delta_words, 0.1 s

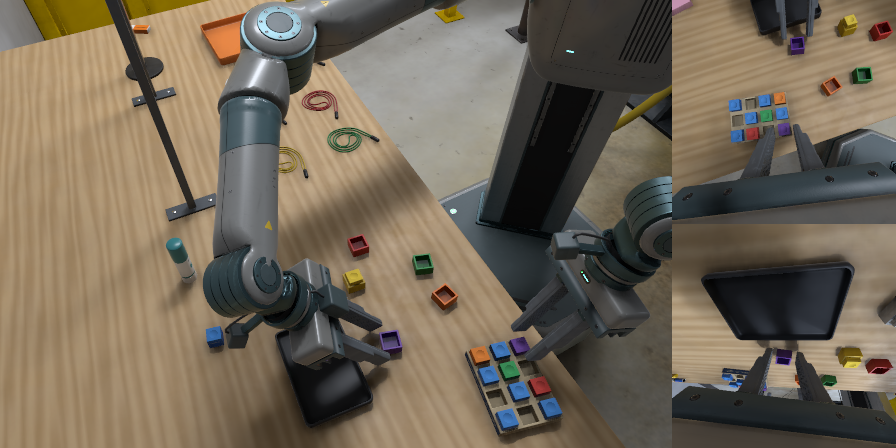R 33 692 330, 59 80 10, -16 0 99, 43. L 251 677 322, -33 94 -8, -22 0 98, 34. Camera 718, -3 78 62, 100 3 0

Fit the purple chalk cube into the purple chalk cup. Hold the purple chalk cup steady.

R right 5 down 6 away 2 tipaway 0 L down 7 tipaway 0
